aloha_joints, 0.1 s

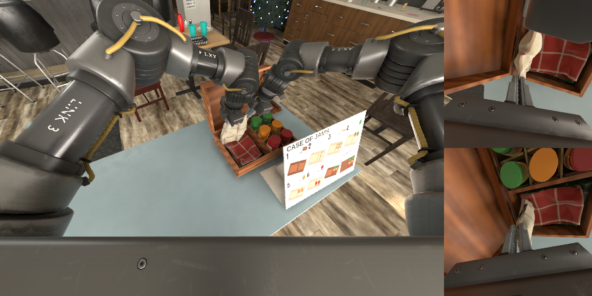R joints 103 22 -115 86 -50 7 40, 644 -123 200, 24 29 -93, -84 -41 -35, 7. L joints 107 -13 -119 75 -67 4 114, 598 -28 200, 35 10 -93, -84 -42 -35, 3. Torso joints 775. Base. Head 0 54. Camera 123 0 661, 58 0 -81, 0 -100 0
[1.868, -0.226, -2.078, 1.313, -1.174, 0.066, 1.995, 0.03, 1.798, 0.384, -2.001, 1.500, -0.866, 0.126, 0.696, 0.06, 0.775, 0.000, 0.000, 0.000, -0.001, 0.950]

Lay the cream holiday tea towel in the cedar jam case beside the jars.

[1.862, -0.237, -2.074, 1.356, -1.168, 0.053, 2.048, 0.05, 1.791, 0.415, -2.004, 1.565, -0.869, 0.095, 0.704, 0.05, 0.776, 0.000, 0.000, 0.000, -0.001, 0.950]
